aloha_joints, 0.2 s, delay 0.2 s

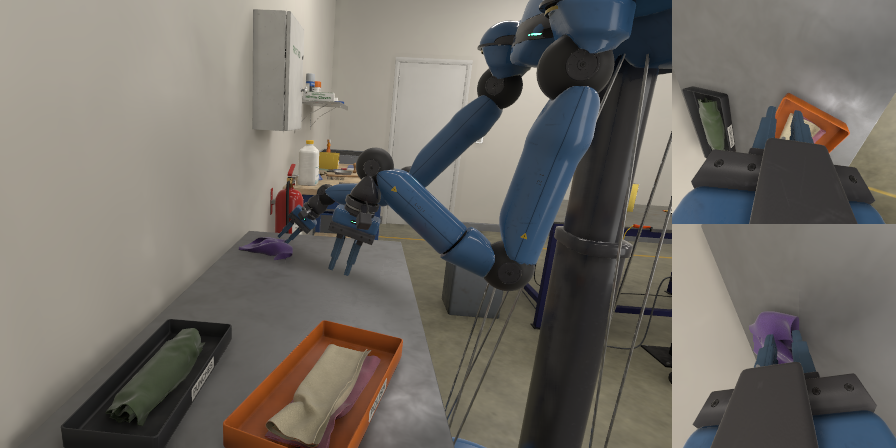R joints 28 33 48 27 -47 48, 699 -466 33, 66 2 -75, -75 -2 -66, 24. L joints -11 3 126 -2 -114 -84, 457 148 162, 25 -2 -97, -97 6 -25, 24. Torso joints 756. Base. Camera 414 1003 469, 7 -97 -24, -100 -8 5
[-0.195, 0.050, 2.190, -0.033, -1.985, -1.459, 0.25, 0.496, 0.575, 0.842, 0.467, -0.825, 0.834, 0.26, 0.756, 0.000, 0.000, 0.000]

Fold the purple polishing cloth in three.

[-0.195, 0.050, 2.190, -0.033, -1.985, -1.459, 0.25, 0.472, 0.657, 0.745, 0.365, -0.872, 0.929, 0.26, 0.756, 0.000, 0.000, 0.000]
